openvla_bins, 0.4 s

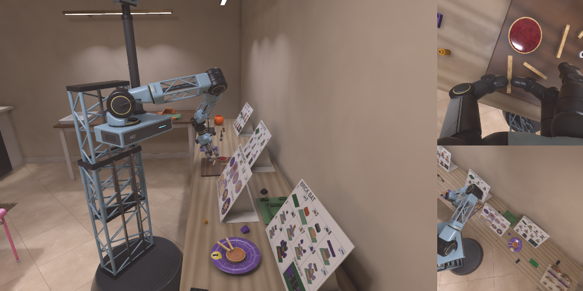R -70 68 1937, 27 87 40, 38 29 -88, 3, tips 0 -16 158, 30 103 172, 0 11 160, -30 101 173. Base. Camera 792, -2 -94 -34

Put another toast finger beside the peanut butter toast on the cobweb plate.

134 119 79 135 161 120 0 128 128 128 128 131 126 128 129 128 128 131 126 128 128 128
